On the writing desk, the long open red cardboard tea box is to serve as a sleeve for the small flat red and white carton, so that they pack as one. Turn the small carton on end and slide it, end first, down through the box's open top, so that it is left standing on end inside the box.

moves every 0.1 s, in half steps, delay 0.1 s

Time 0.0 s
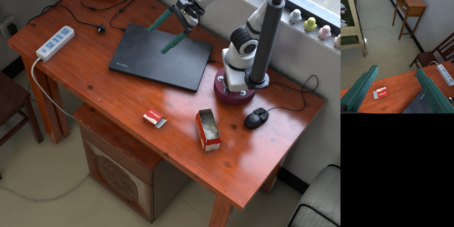C557 R497829531429564472453487587080

hold
R499506498507494500500
R501514497517486500500
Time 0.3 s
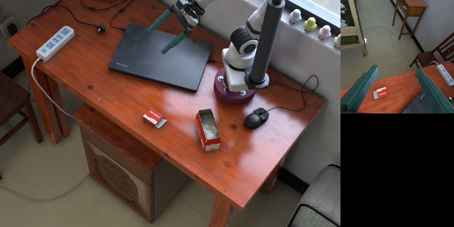C557 R497829531429564472452485586080

R500528493536472503500
R501544490553456503500
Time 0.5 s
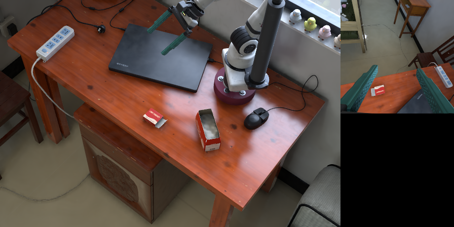C557 R497831531431567473445476580080

R502558489567444503500
R504562488572436502500
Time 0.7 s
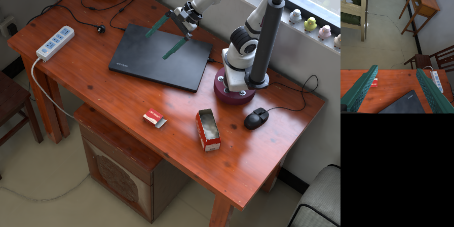C557 R497837529435572476432458560080

R504562488573432501500
R506564491572430500500
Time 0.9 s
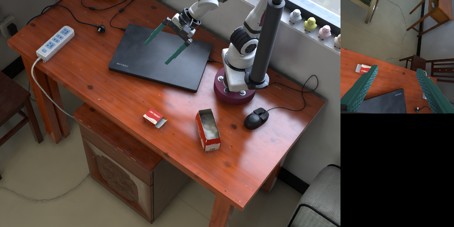C557 R497842528438576479423448538080

R509564492570430496500
R509564492569428495500
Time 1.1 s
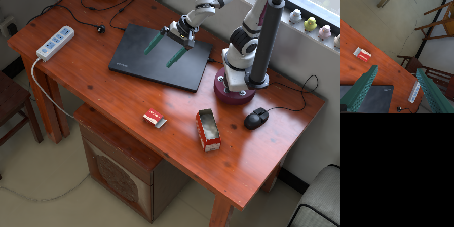C557 R498850527444582487418443495080

R509564492568428493500
R508564494567428491500
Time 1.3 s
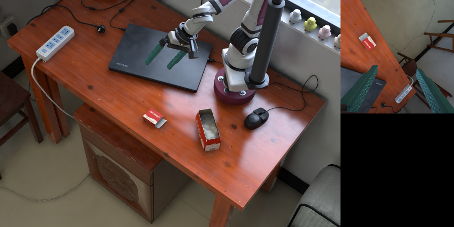C557 R499857526449586494423451460080

R509564496564428488500
R509564496566426487500
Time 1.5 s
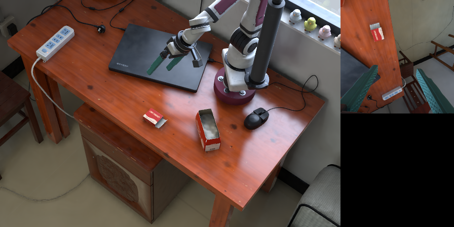C557 R499864526452588502435466432080

R509562496565426485500
R508562497565426483500
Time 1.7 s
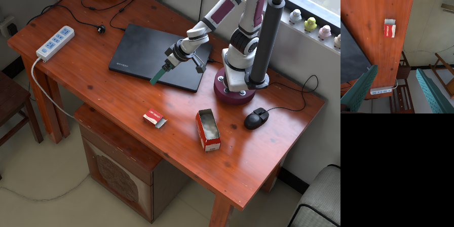C557 R500869526455589508450482416080

R508560497563426479500
R507558496563426479500
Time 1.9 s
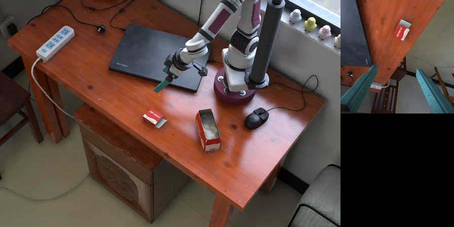C557 R501877525458588520480512403080

R505556497562428478500
R505554497561428476500
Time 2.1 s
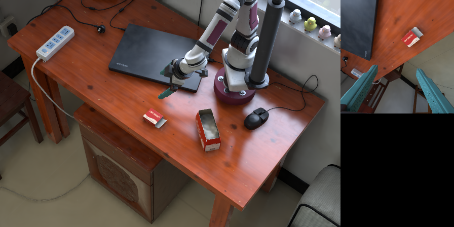C557 R502882525458586529507535406080

R504554495561428473500
R504552495561428473500
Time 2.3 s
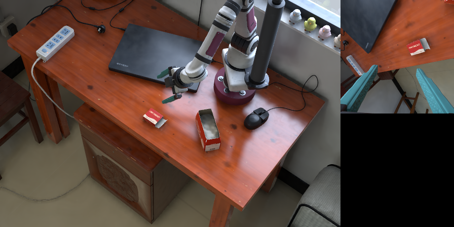C557 R502888525457583537533552422080

R501550494563428472500
R502550492562428470500
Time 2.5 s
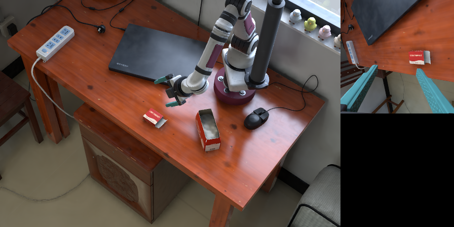C557 R502892524456579542551561439080

R502550492562430470500
R502548492564430469500
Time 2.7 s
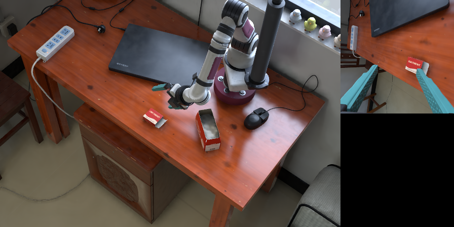C557 R502899523451572549573565478080

R499550491564432466500
R499552488566434465500
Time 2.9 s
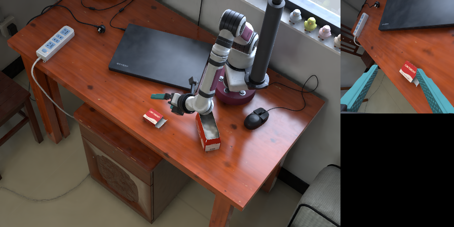C557 R502902522447567552580560503080

R499552488564436466500
R501554490564438466500
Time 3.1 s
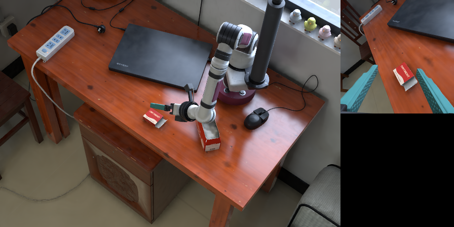C557 R502909521442560555581540542080

R499552491558444471500
R498548494548454475500
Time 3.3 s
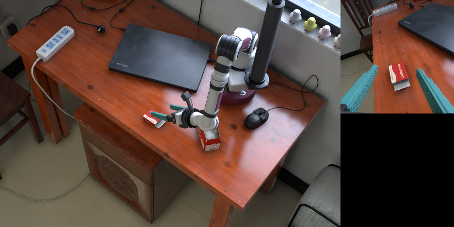C557 R502915520437554555573520565080

R498542497535468481500
R497532499521482488500
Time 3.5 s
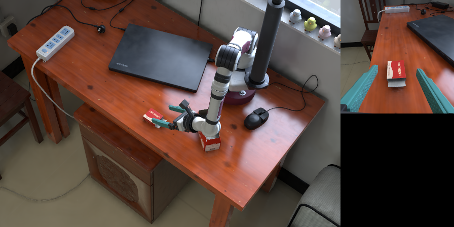C557 R502919520434551555566505575080

R497520499508492494500
R498508501
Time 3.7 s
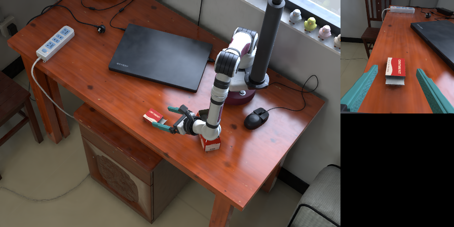C557 R502922520433550555563500578080

R500502500500498500500
hold
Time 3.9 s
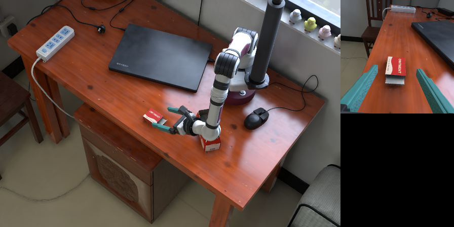C557 R502922520433550554563500578080

R500500500
R495506503
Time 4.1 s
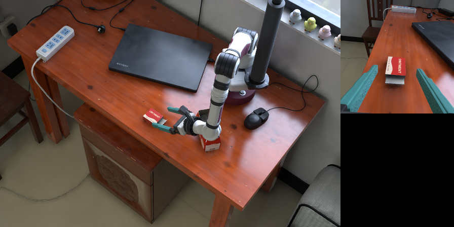C557 R502922520432550554562500578080

R487518509500500500488
R480530513
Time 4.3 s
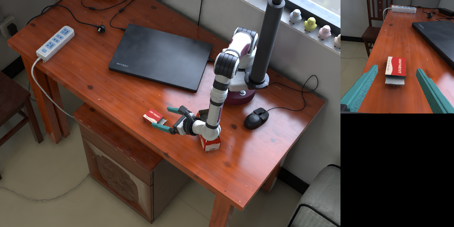C557 R500923521432550554562500578079

R477538516
R480536513
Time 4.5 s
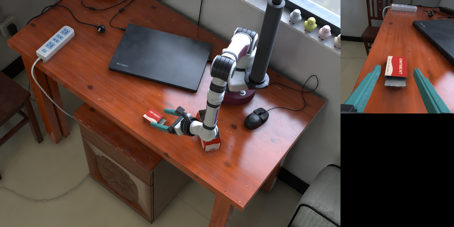C557 R498927522432550554563500578068

R487526509
R493514504
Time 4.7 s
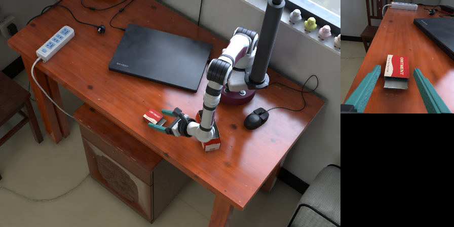C557 R496930523432550554563500578068

R498506501
hold
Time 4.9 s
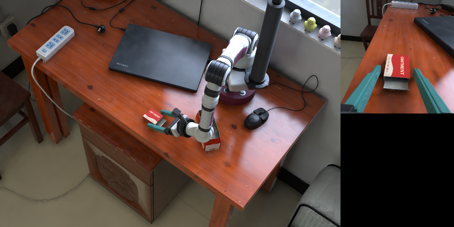C557 R496931524432550554562500578068

R502500499500498500479
hold
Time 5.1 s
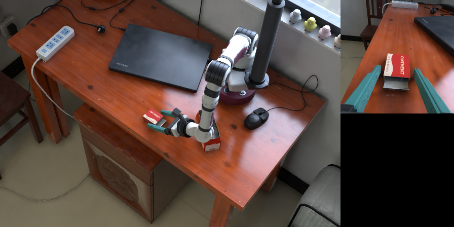C557 R496931524432550554562500578068

hold
hold
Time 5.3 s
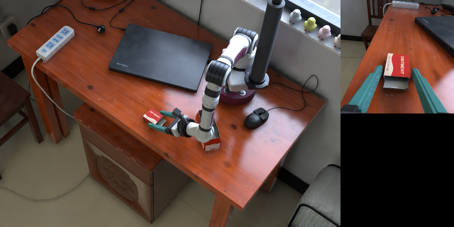C557 R496931523432550554562500579050

hold
R500500500500500500496
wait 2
R499484496497498499500
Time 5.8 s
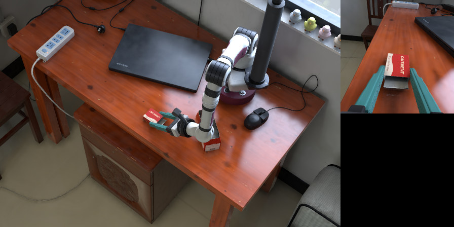C557 R496931523432550554562500579049

R498464487492492498500
R498442468477476491500
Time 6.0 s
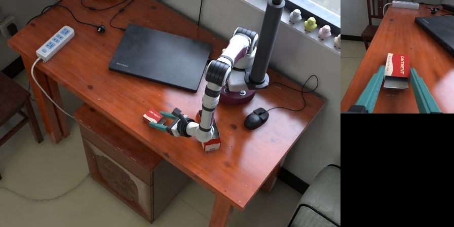C557 R496929523431551552561501579049

R501430448464462483500
R511436444456458474500
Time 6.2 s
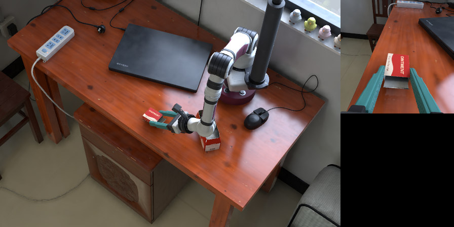C557 R496925520429555544555505583049

R521452449453462466500
R530466458455466462500
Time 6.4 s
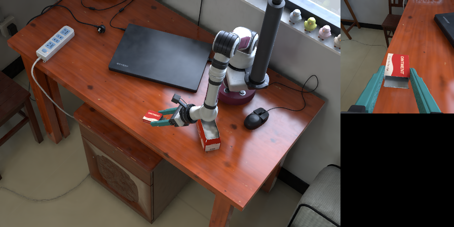C557 R498916513431570518540516590049

R536472464459470460500
R539474469463474460500
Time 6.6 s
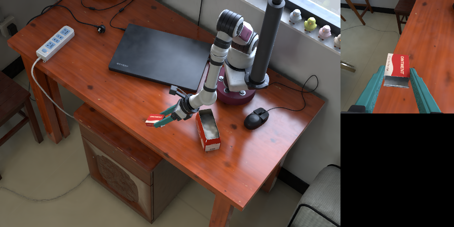C557 R501913509440580499532525591049

R541472472468476459500
R540468473472476461500
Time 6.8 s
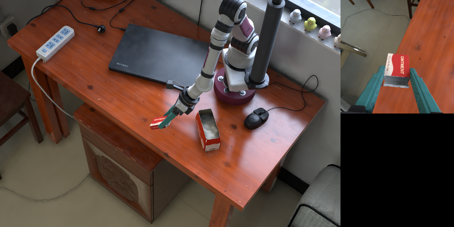C557 R505910506452586484528532590049

R540466478474476462500
R541464482479476461500
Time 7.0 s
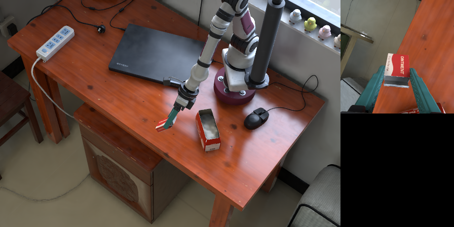C557 R510907503466590472525538589049

R544464487486474461500
R547464495490472461500
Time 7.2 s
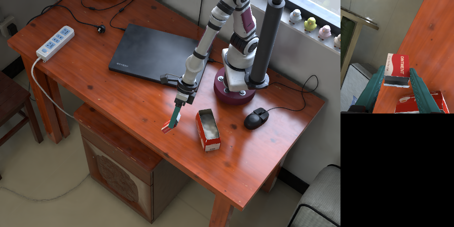C557 R513904502477591465523541588049

R552464499495470460500
R557468505503466457500
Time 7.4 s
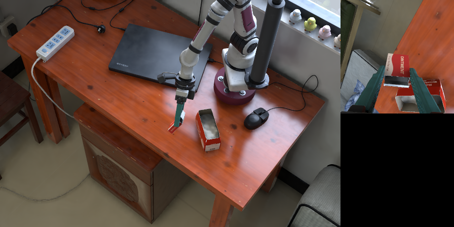C557 R518900501492591460520540589049

R563476511511460456500
R573488519526456456500
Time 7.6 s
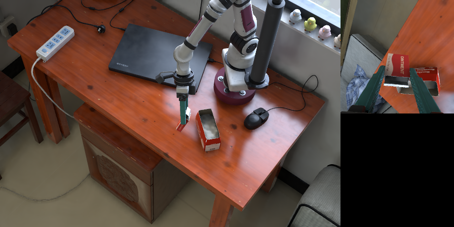C557 R526896502515591462513536592049

R579498521539452457500
R572510521543454467500
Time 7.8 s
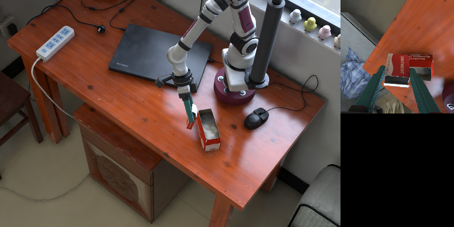C557 R531895504529591471506529596049

R559520516539460476500
R541524506529474485500
